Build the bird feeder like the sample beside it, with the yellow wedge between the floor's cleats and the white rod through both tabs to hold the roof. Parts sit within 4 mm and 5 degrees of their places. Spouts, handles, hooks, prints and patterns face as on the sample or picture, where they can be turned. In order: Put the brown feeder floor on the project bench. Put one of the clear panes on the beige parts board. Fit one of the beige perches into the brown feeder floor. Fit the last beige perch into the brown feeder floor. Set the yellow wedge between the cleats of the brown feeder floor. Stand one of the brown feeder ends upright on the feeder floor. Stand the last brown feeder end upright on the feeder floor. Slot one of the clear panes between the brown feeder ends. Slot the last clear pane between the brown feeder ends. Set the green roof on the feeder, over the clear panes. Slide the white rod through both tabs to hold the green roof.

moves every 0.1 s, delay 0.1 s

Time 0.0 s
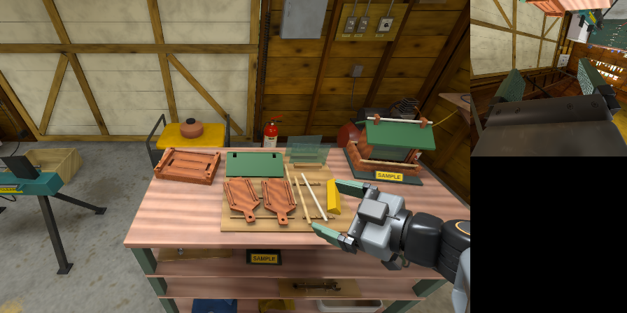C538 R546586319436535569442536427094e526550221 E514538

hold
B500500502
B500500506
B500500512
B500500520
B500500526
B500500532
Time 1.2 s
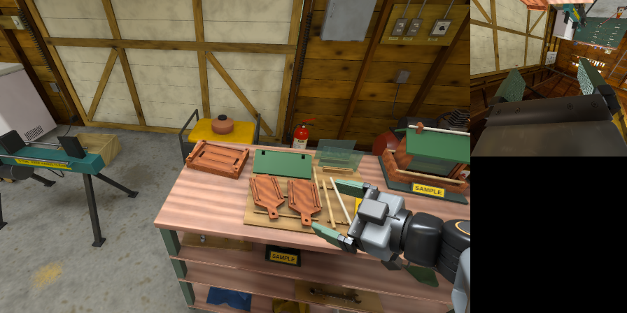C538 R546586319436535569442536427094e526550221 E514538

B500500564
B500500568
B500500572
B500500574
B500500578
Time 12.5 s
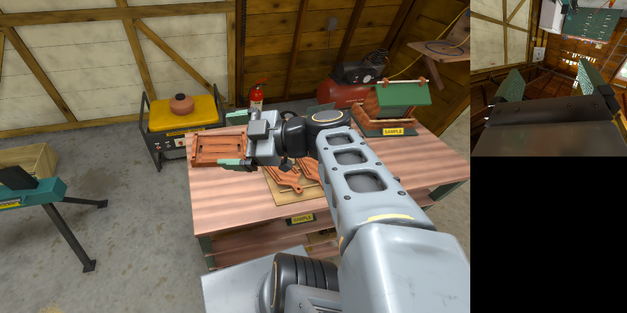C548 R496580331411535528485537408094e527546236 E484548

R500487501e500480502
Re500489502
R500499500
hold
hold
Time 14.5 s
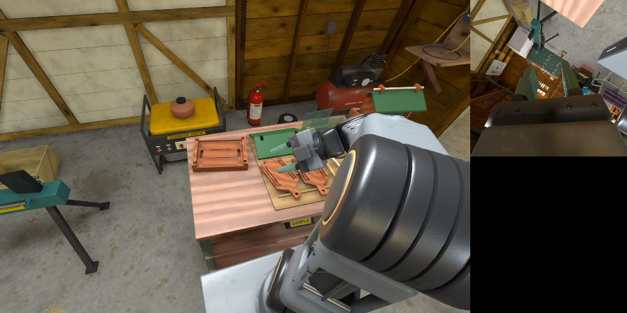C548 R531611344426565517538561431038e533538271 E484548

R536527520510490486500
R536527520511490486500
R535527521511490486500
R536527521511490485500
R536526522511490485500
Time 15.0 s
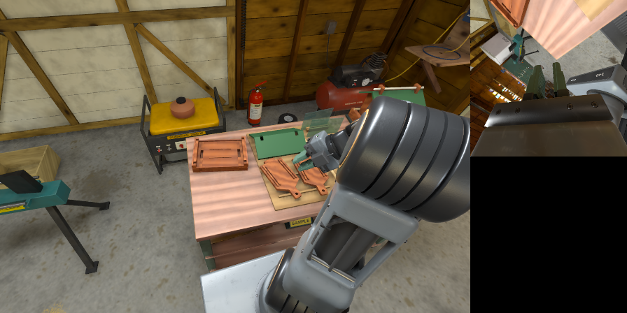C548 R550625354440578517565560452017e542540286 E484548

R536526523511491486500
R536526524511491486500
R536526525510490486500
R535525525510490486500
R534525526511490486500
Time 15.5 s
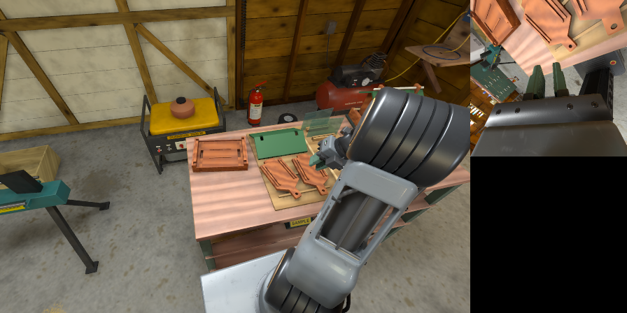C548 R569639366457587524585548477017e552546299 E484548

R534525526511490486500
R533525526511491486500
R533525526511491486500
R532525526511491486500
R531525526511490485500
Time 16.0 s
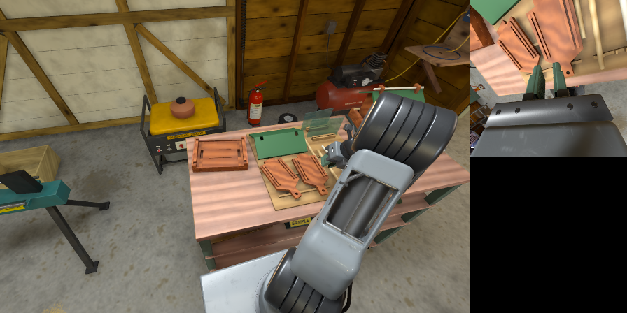C548 R587653379473590534596528501017e561555310 E484548

R529525526511490486500
R526526525510492488500
R523527523508494490500
R514523516506496494500
R506516509503499497500
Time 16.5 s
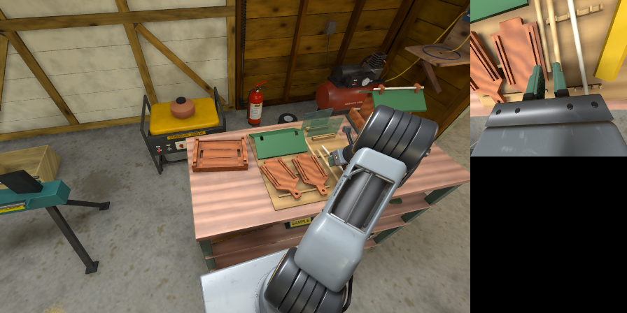C548 R601667392487588546598504521017e570567319 E484548

R501507504
hold
hold
hold
R500504503501500500500
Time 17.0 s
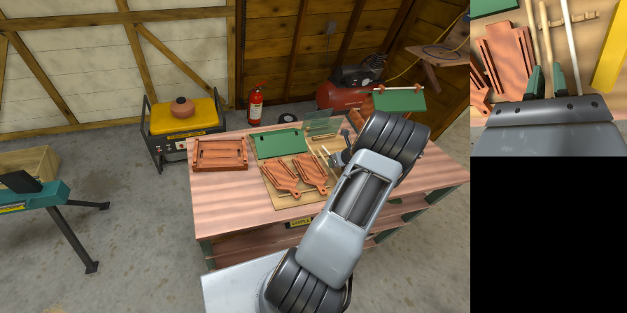C548 R603671394488587548598501522017e571570321 E484548

R501509506
R501514506
R500515505
R499514503
R499511503
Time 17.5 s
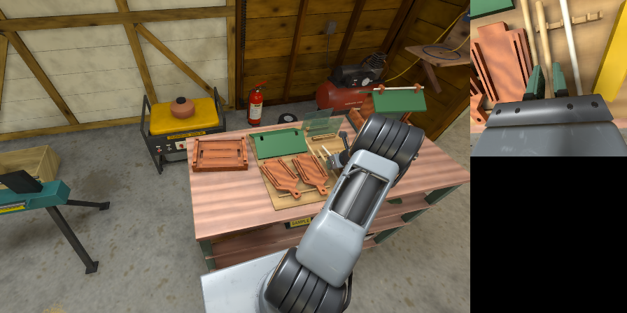C548 R603676396488587549598501522017e573575324 E484548

R500506502
hold
hold
R499500499500501500483
hold
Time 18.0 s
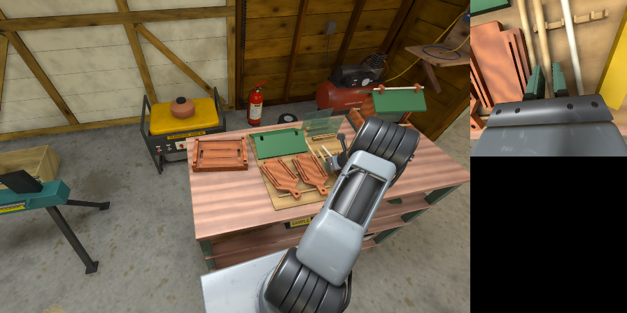C548 R603679397488586549598501522017e573577325 E484548

R500500500
hold
hold
hold
R499499500
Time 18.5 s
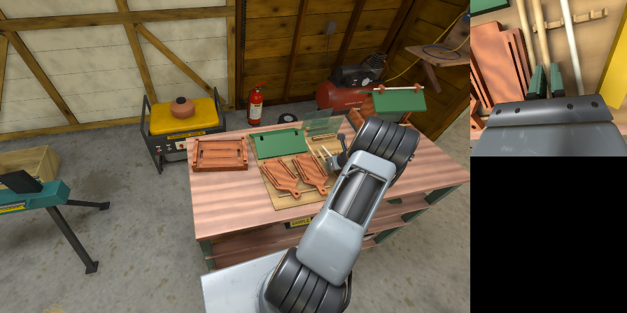C548 R603679397489586549598501521011e573577325 E484548

R499494500
R499487500
R500481500
R501479501
R501482499502500500500
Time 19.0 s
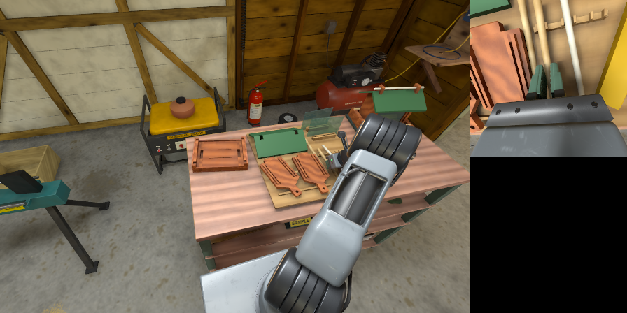C548 R603676397489587548598501521010e572575324 E484548

hold
hold
hold
hold
hold
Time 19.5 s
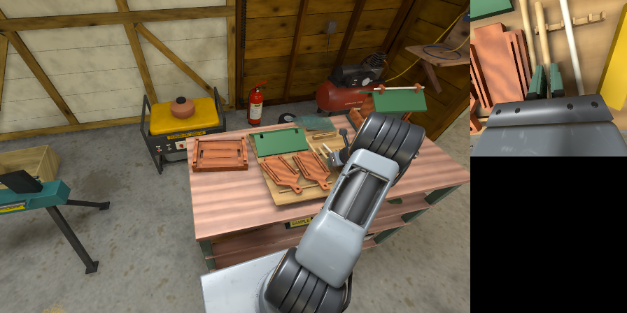C548 R603673397489586549598501521010e571573322 E484548

hold
R501496499
hold
hold
hold
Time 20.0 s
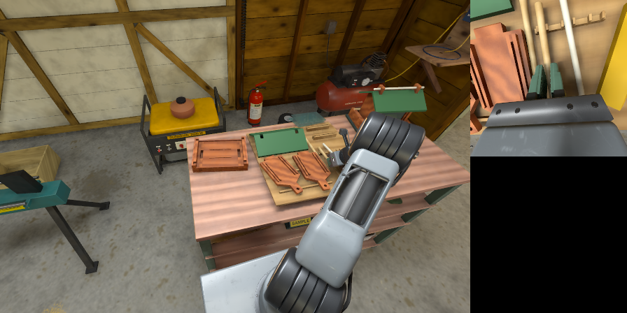C548 R603673397489586549598501521010e572573323 E484548

hold
hold
hold
hold
hold
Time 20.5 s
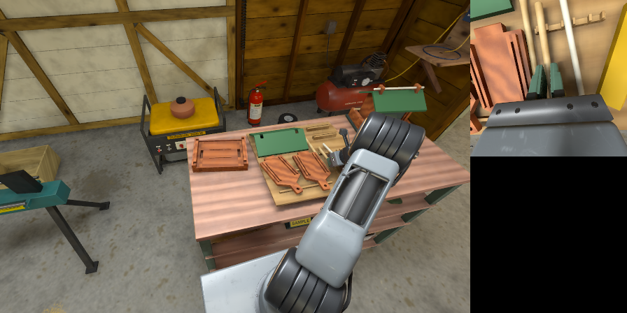C548 R603673397489586549598501521010e572573323 E484548

hold
hold
hold
hold
hold
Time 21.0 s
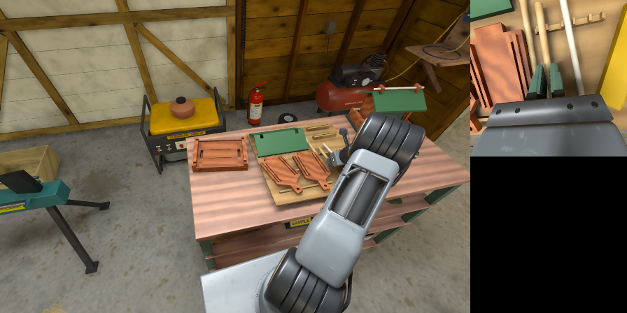C548 R603673397489586549598501521010e572573323 E484548

hold
hold
hold
hold
R499490499500499500500
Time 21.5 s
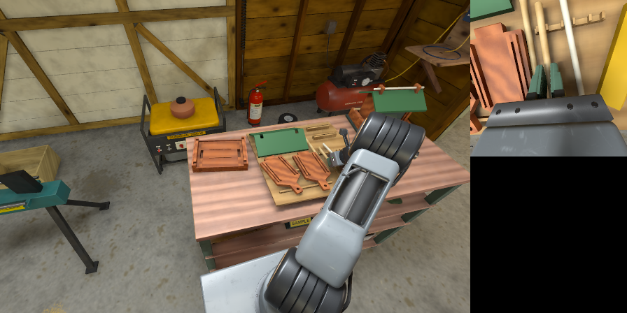C548 R603673397489586549598501521010e572573323 E484548

R495484501500498500500
R482478505502493499500
R466477509503488499500
R453478513503483500500
R446479515503479500500
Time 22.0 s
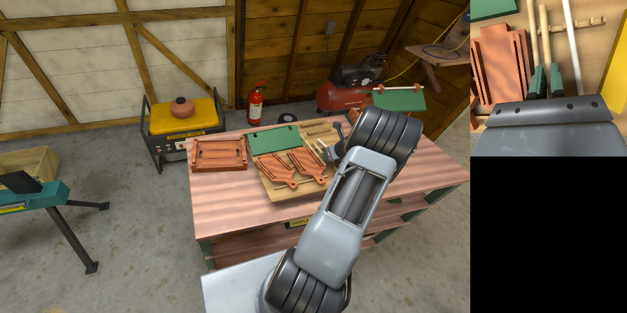C548 R594665400486586549595499530011e567568322 E484548

R444482515503478499500
R443485515503479499500
R444487515503479499500
R445489515503480499500
R445490515503480500500
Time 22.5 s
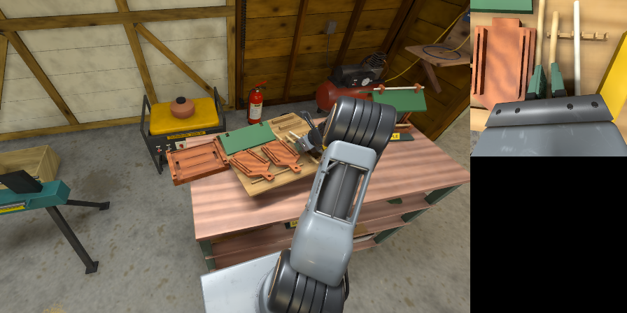C548 R565659409471584547580494560012e556564324 E484548

R444491514503481500500
R444493515503481499500
R444501515502482499500
R459504513501487500500
R481502506
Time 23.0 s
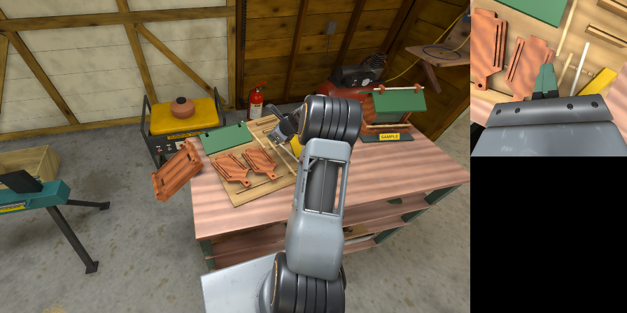C548 R536656417458582539556489582000e545566330 E484548

hold
hold
hold
R500500500
hold
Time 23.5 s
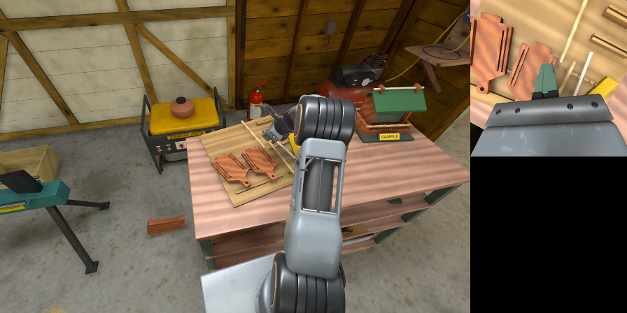C548 R533657418457582538554489584000e543567331 E484548

hold
hold
hold
hold
hold
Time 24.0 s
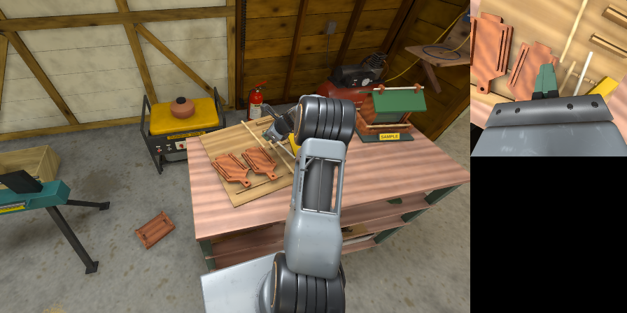C548 R533656418457582538554489583000e543567331 E484548

hold
hold
hold
hold
hold
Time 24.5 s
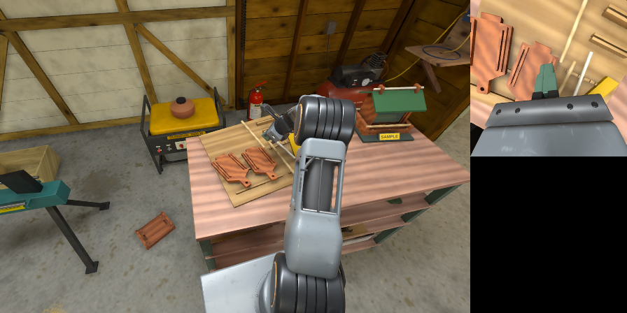C548 R533656418457582538554489583000e543567331 E484548

hold
hold
R502501501500501500500
R505502502499504500526
R508503504498508500500
R511504506497511500500
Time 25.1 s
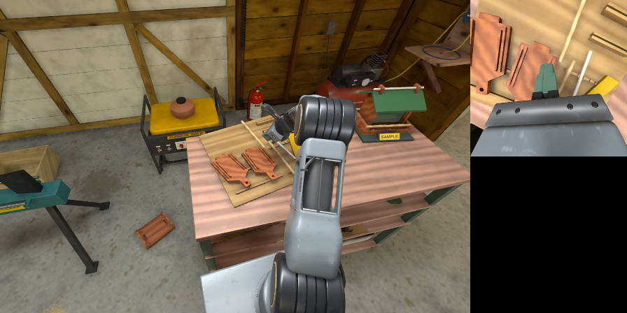C548 R534657419458582539556489582000e544568331 E484548

R514505506496513500500
R517507506495516501500
R518509504495517501500
R518512501495517500500
R516514500496517500500
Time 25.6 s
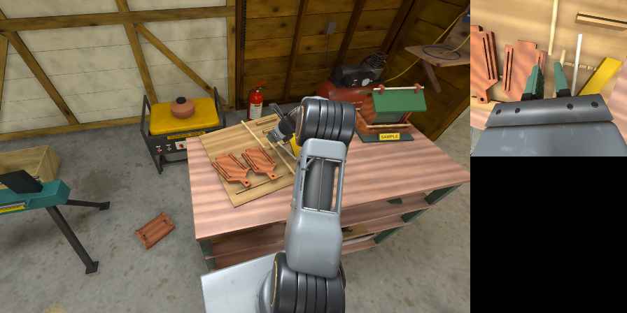C548 R542660421467585542575496566025e545570333 E484548

R513516499496517500500
R510516499496515500500
R506515499496512500500
R503513500498507500500
R500512501
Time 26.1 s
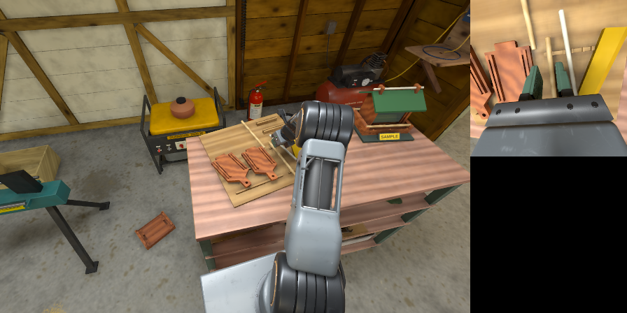C548 R548668421479588543590500543026e546573335 E484548

R500507501500501500500
hold
hold
R500500500
R500501500
R499505501
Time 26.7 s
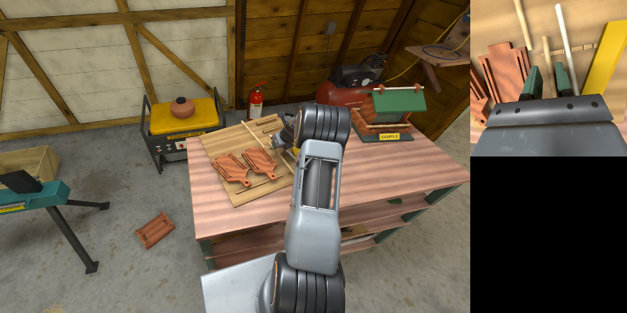C548 R548671421481588543591501540026e546575336 E484548

R499510501
R499515502
R499517503
R499515503
R499511502
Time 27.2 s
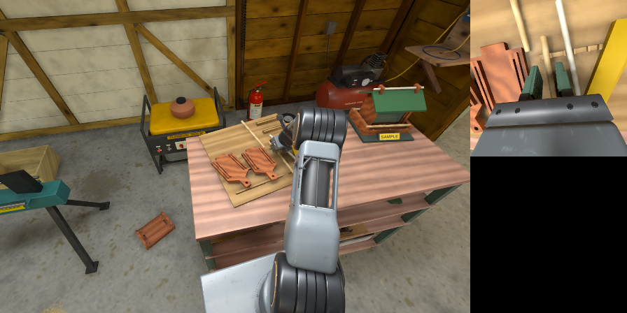C548 R548677422480588543591501541026e546578338 E484548

R500506501
hold
R500500500
R500500500499500500474
hold
